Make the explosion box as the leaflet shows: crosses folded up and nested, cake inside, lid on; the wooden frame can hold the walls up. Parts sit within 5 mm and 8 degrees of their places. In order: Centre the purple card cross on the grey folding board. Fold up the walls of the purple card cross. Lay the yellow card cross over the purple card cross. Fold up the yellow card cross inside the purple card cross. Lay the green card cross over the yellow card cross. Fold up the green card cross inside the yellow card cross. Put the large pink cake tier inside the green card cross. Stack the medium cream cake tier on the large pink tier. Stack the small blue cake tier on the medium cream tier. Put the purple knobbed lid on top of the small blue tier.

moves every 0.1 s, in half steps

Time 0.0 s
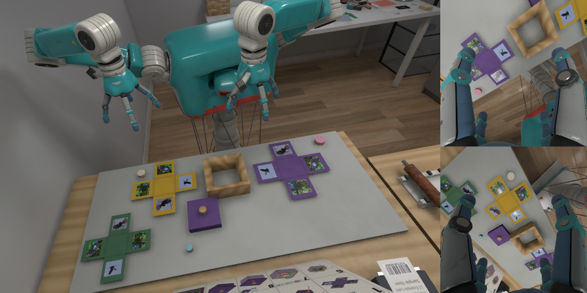C546 R428596382500600499594500535126t500427623i572500623m500572623r428500623e368561418 L514598386500600500407500464126t500573623i573500623m500427623r427500623e566557435

R500498503 L500498503
R508498497 L509498509
R520498490 L527498520
R536496481 L549496533
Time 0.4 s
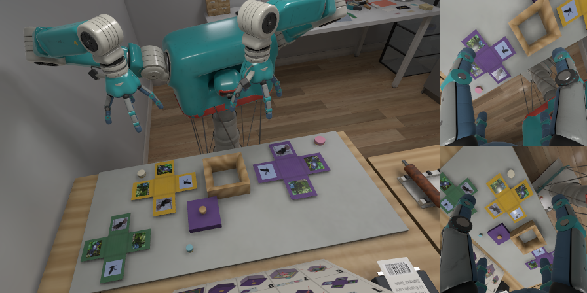C546 R431597380500600500594500535126t500427623i572500623m500572623r428500623e370559417 L518598389500600500407500464126t500573623i573500623m500427623r427500623e570556436

R550496473 L568496549
R550498473 L578498559
R537498480 L582498561
R522498489 L582496561
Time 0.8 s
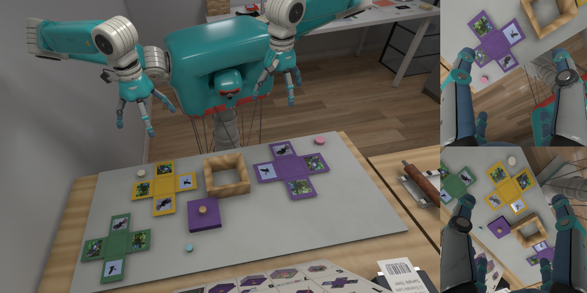C546 R440596375499600500594501535126t500427623i572500623m500572623r428500623e378553411 L533598399500600499407500464126t500573623i573500623m500427623r427500623e589555444

L582496561
L582496561e577502565
L582498561e571502570
L582498559
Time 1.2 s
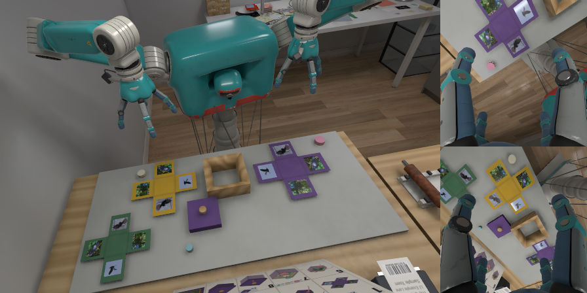C546 R441596375500600499594500535126t500427623i572500623m500572623r428500623e379553411 L553598414500600499407500464126t500573623i573500623m500427623r427500623e607556458

L581496560
L569496551
L550498538
L528498522
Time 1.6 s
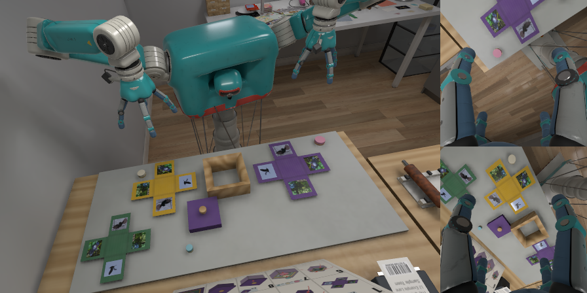C546 R441596375500600499594500535126t500427623i572500623m500572623r428500623e379553411 L567598423500600499407500464126t500573623i573500623m500427623r427500623e618559472

L511498509
hold
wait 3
L498496501
R500494503 L498494501
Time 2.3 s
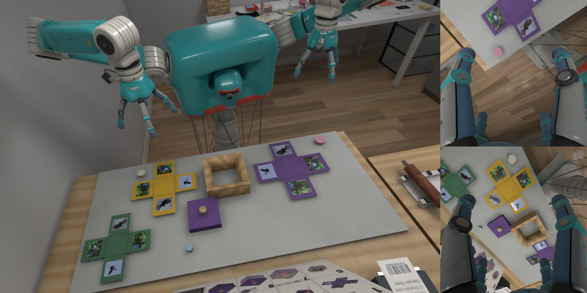C546 R441596375500600499594501535126t500427623i572500623m500572623r428500623e379553411 L568598424500600500407500464126t500573623i573500623m500427623r427500623e619559473

hold
hold
hold
B497500506
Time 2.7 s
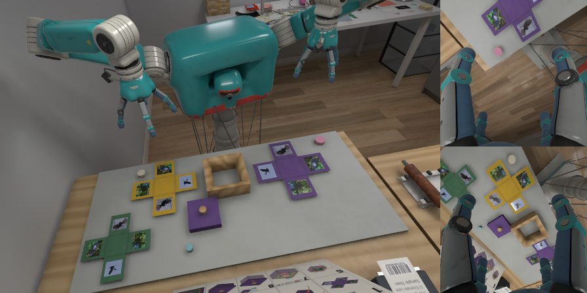C546 R441596375500600499594500535126t500427623i572500623m500572623r428500623e379553411 L568597424500600500407500464126t500573623i573500623m500427623r427500623e619559473

B488500521
B479499539
R497494510 L497494512 B475500548
R501496504 B476502547
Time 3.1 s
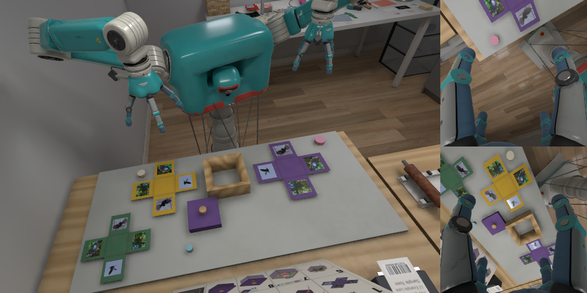C546 R446596379500600499590501543126t500427623i572500623m500572623r428500623e382553409 L568597438500600499410500457126t500573623i573500623m500427623r427500623e615559490

L502500496 B482503540
R502500496 B492503527
hold
R498500497 L499498496
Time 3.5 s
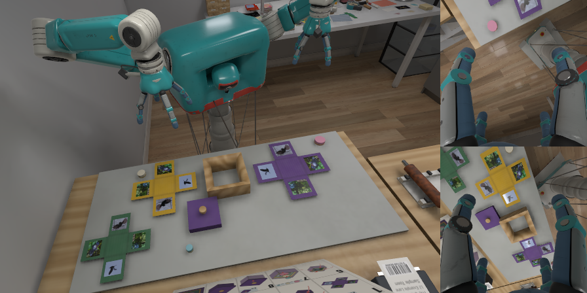C546 R452596379500600499587501549126t500427623i572500623m500572623r428500623e386553406 L570597447500600500413500451126t500573623i573500623m500427623r427500623e613559503

hold
hold
hold
hold
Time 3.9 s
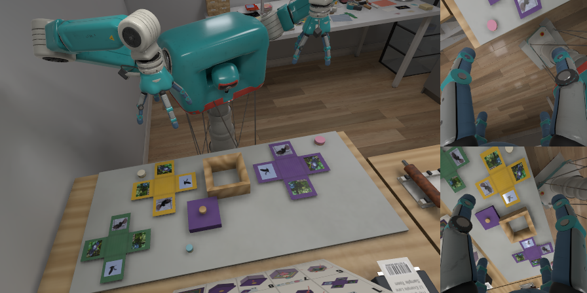C546 R452596380500600499587501549126t500427623i572500623m500572623r428500623e386553406 L570597448500600500413500450126t500573623i573500623m500427623r427500623e613559504

hold
hold
hold
Rt500499500i501500500m500501500r499500500 B500500500
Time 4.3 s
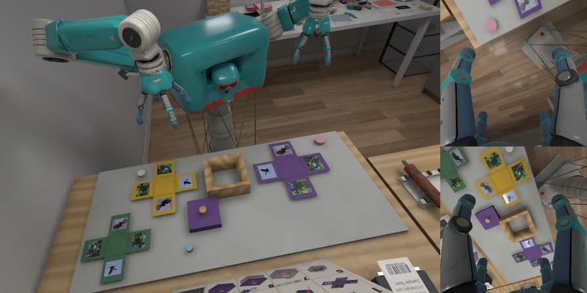C546 R452596380500600499587500549126t500427623i572500623m500572623r428500623e386553406 L570597448500600500413500450126t500573623i573500623m500427623r427500623e613559504

Rt500493497i507500497m500507497r493500497
Rt500482490i518500490m500518490r482500490
Rt500474481i527500481m500527481r473500481
Rt500475479i526500478m500526478r474500478
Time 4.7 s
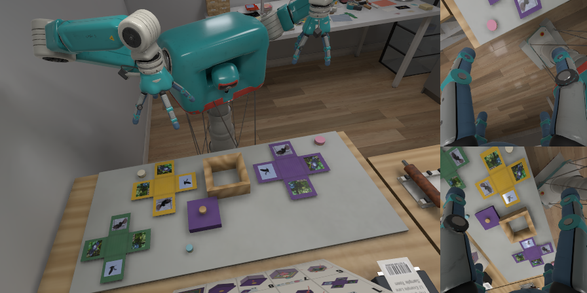C546 R452596380500600499587501549126t500411615i588500616m500588616r412500616e386553406 L570597448500600500413500450126t500573623i573500623m500427623r427500623e613559504

Rt500484484i518500483m500518483r482500483
Rt500493492
Rt500496496
hold
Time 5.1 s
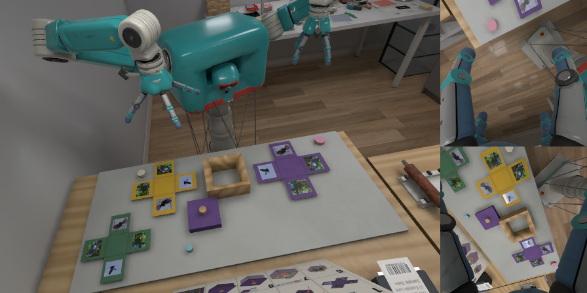C546 R452596380500600499587501549126t500400604i604500601m500604601r396500601e386553406 L570597448500600500413500450126t500573623i573500623m500427623r427500623e613559504

hold
R517510503500498500500t500499499i498500503m500498503r502500503
R538524504500496500500t500512510i489500510m500489510r511500510
R561540505500492500500i487500511m500487511r513500511
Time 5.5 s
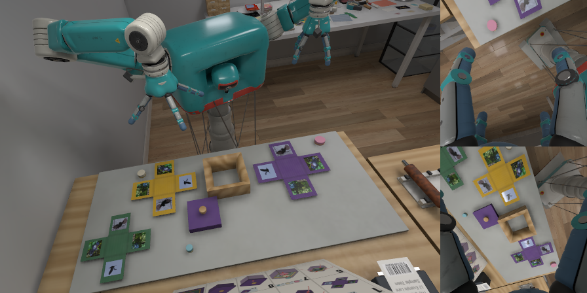C546 R455598380500600499587501550126t500397601i603500602m500603602r397500602e389552404 L570597448500600500413500450126t500573623i573500623m500427623r427500623e613559504

R578552505500490500500t500511509i487500510m500487510r513500510
R586558506500490500500t500506504i488500508m500488508r512500508e578482471
R589560507499490498500t500504502i489500507m500489507r511500507e585486470
R588560508500488497500t500503502i490500506m500490506r510500506e586496469
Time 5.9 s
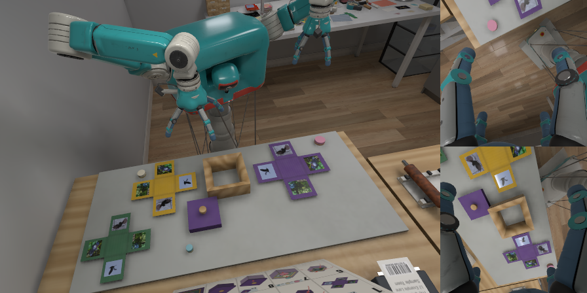C546 R474612381499600499582501557126t500410612i586500615m500586615r414500615e405548398 L570597448500600500413500450126t500573623i573500623m500427623r427500623e613559504

R586558506502488499500t500504503i495500504m500495504r505500504e590504471
R586560506500488500500t500510507i496500503m500496503r504500503
R588560508499490498500t500503502i497500502m500497502r503500502
R588558508500490497500t500512506i480500507m500480507r520500507
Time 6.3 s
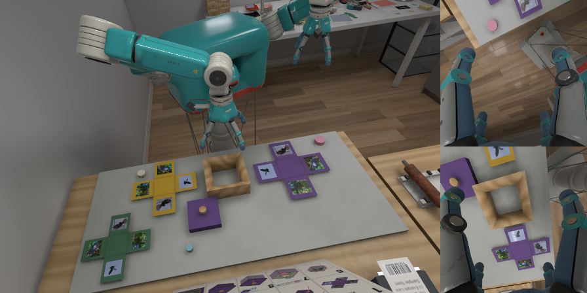C546 R494625382499600500577501564126t500417617i580500619m500580619r420500619e426551392 L570597447500600500413500450126t500573623i573500623m500427623r427500623e613559504

R586558506500488497500t500504503i498500501m500498501r502500501e595530485
R586560506500488500500t500509504i487500505m500487505r513500505e596532492
R588558508500490500500t500500501i508500497m500508497r492500497e595540495
R588558508499490498500t500499500e590548498
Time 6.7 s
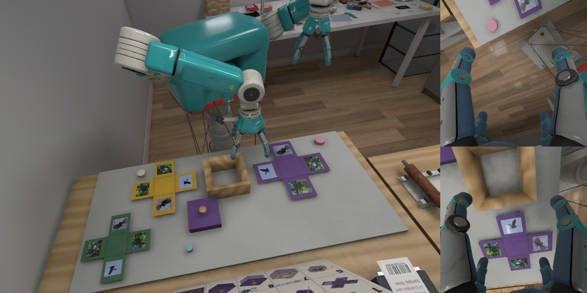C546 R513639383499600500571500570126t500425621i570500623m500570623r430500623e447558389 L570597448500600500413500450126t500573623i573500623m500427623r427500623e613559504

R586558506499488498500e587554503
R588558508499488498500e589560509
R588558508499488498500e588566515
R586558506499490498500e585572522
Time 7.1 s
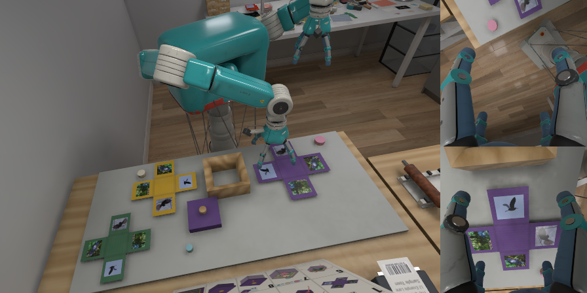C546 R533652384499600500565501576126t500422620i578500620m500578620r422500620e466572391 L570597447500600500413500450126t500573623i573500623m500427623r427500623e613559504

R584556506500490497500e578572529
R566544506500492497500
R546530506499494498500
R524514502
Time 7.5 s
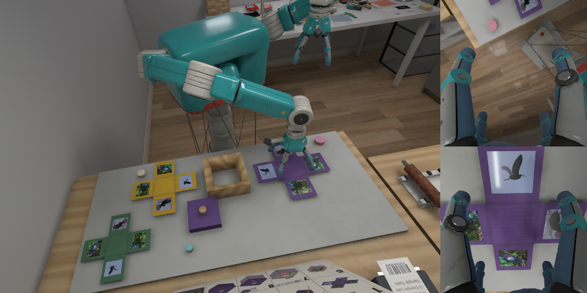C546 R547663385500600500560500580126t500422620i578500620m500578620r422500620e480585397 L570597447500600500413500450126t500573623i573500623m500427623r427500623e613559504

hold
R500496500500500500500
R498496501
hold
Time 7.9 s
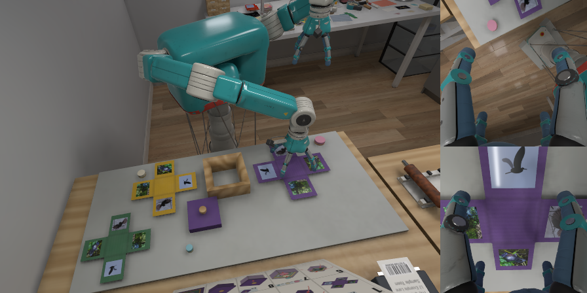C546 R548663385500600500559500580126t500422620i578500620m500578620r422500620e481587398 L570597447500600500413500450126t500573623i573500623m500427623r427500623e613559504

R498500501
R497516500
R497534500
R498542501500498500500
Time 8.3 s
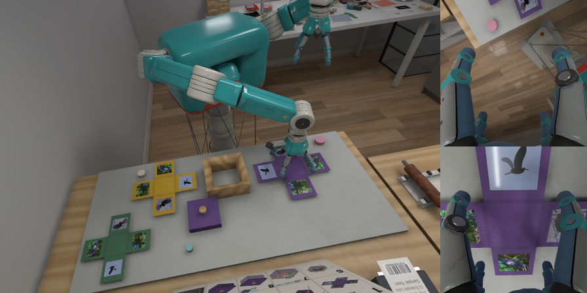C546 R548667384500600500559500580126t500422620i578500620m500578620r422500620e482589397 L570597447500600500413500450126t500573623i573500623m500427623r427500623e613559504

R500540500
R500522500
R498506501
hold
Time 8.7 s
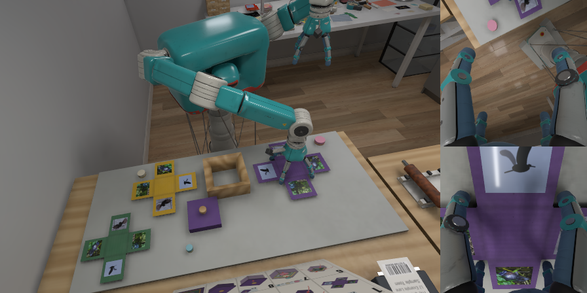C546 R548673384500600500559500581126t500422620i578500620m500578620r422500620e482593398 L570597447500600500413500450126t500573623i573500623m500427623r427500623e613559504

hold
R497496502t500508503i496500503m500496503r504500503
Rt500509503i495500503m500495503r505500503
Rt500507502i494500503m500494503r506500503
Rt500501500i492500501m500492501r508500501
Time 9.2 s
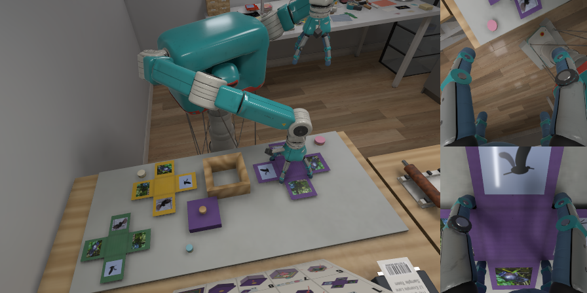C546 R548673384500600500559500581126t500429623i574500623m500574623r426500623e482593397 L570597447500600500413500450126t500573623i573500623m500427623r427500623e613559504

Rt500499500
Ri495500500m500495500r505500500
Rt500501500i501500500m500501500r499500500
Rt500505501
Rt500506500
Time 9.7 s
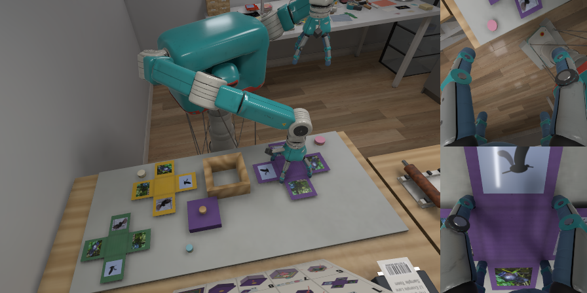C546 R548673384500600500559500581126t500430623i572500623m500572622r428500622e482593397 L570597447500600500413500450126t500573623i573500623m500427623r427500623e613559504

Rt500503501i497500501m500497501r503500501
Rt500502501i492500502m500491502r508500502
hold
R498494501i494500502m500494502r506500502
R498478501
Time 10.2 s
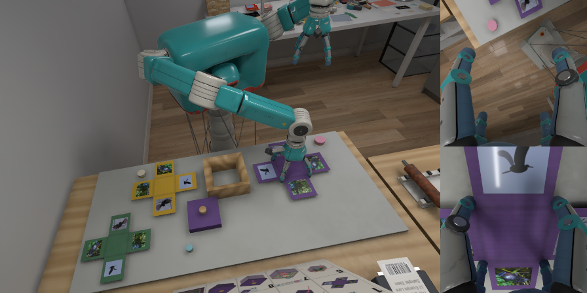C546 R548673385500600500559500581126t500430623i570500623m500570623r430500623e482593397 L570597447500600500413500450126t500573623i573500623m500427623r427500623e613559504

R496456501e492466499
R484432499e478442494
R466416495
R440426492
